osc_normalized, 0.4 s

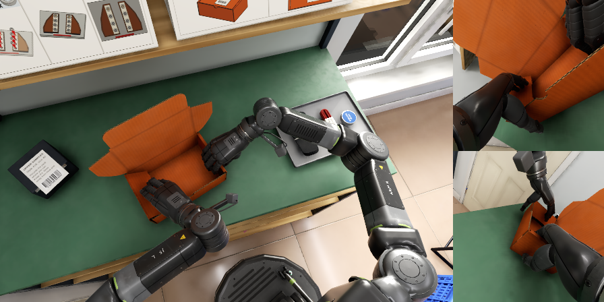R 527 -103 874, 4 29 -96, 6 95 29, 11, tips 15 37 122, 20 64 126, 4 64 126, -13 67 123, -28 79 109. L 531 79 898, 28 30 -91, -96 0 -29, 96, tips 15 10 123, 21 -103 125, 4 -104 126, -14 -101 123, -28 -103 103. Base. Camera 308 65 1652, 29 -26 -92, -61 -79 3

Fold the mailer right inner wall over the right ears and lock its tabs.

[-0.001, 0.018, -0.083, -0.423, 0.021, 0.003, 0.65, 0.006, -0.035, 0.003, 0.000, 0.000, 0.000, 0.000, 0.000, 0.000, 0.000, -0.004, -0.007, 0.000, -0.042, 0.000, -0.108, 0.107, 0.155, -0.031, -0.078, 0.010, -0.99, 0.000, 0.000, 0.000, 0.000, 0.000, 0.000, 0.000, 0.000, 0.000, 0.016, 0.003, 0.000, 0.000, 0.000, 0.000, 0.000, 0.000, 0.000]
